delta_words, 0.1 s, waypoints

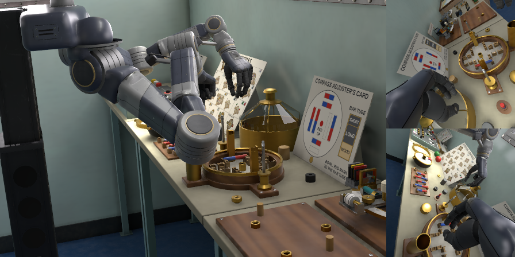R -13 374 1566, 3 100 8, 30 -9 95, 8, tips 16 36 123, 23 59 124, 6 59 124, -10 40 64, -21 39 58. L 118 390 1845, -1 100 1, -59 -1 81, 16, tips 15 -31 125, 24 -62 125, 6 -62 125, -10 -40 66, -22 -39 59. Base. Camera 588, -2 26 96, 100 6 0

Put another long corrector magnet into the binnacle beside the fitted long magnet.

R left 30 down 45 away 149 tipaway 2 ccw 18 open 8t499495501i501504501m500503501r500500503l501499502 L right 1 down 5 away 6 tipaway 0 open 1t500500500i500500500m500501500r500500499l500500500 B500499500
